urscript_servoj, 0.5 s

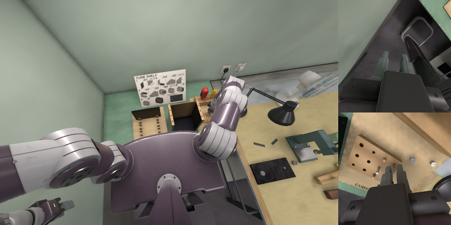R joints 38 88 16 61 -1 14 -80, 383 -440 873, 1 -1 -100, 68 -73 1, 14. L joints 120 0 21 132 0 27 -90, -63 401 1265, -1 1 -100, 49 -87 -1, 30. Torso joints 993. Base. Camera 0 -12 1846, 41 -7 -91, -18 -98 0
servoj([0.6594, 1.5313, 0.2837, 1.0721, -0.0115, 0.2419, -1.3973]) # right
rq_move(217) # right
servoj([2.0952, -0.0077, 0.3602, 2.3035, -0.0053, 0.4742, -1.5746]) # left
rq_move(175) # left
set_torso([0.993])
set_base([0.000, 0.000, 0.0000])

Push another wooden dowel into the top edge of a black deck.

servoj([0.6588, 1.6486, 0.2484, 0.9639, -0.0102, 0.2687, -1.3980]) # right
set_base([0.000, 0.000, 0.0003])
